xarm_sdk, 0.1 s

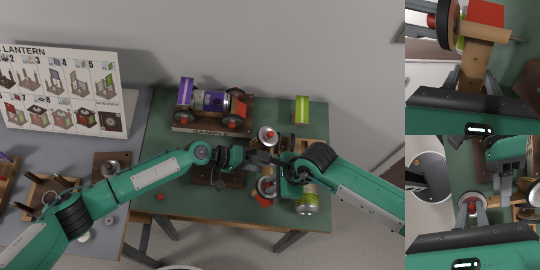R 401 -351 126, 7 34 -94, 99 -17 1, 17. L 480 -356 59, -16 -93 -34, 6 34 -94, 51. Camera 142 -183 1046, 42 0 -91, -9 -100 -4
right.set_servo_cartesian([401.0, -350.6, 125.8, 179.2, -20.1, 80.4])
right.set_gripper_position(128)
left.set_servo_cartesian([479.8, -356.0, 58.8, -109.9, 0.0, 170.1])
left.set_gripper_position(397)

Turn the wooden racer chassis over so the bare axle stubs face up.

right.set_servo_cartesian([400.1, -350.6, 124.7, 179.2, -20.2, 80.4])
right.set_gripper_position(244)
left.set_servo_cartesian([479.8, -355.7, 58.4, -109.9, 0.0, 170.1])
left.set_gripper_position(320)
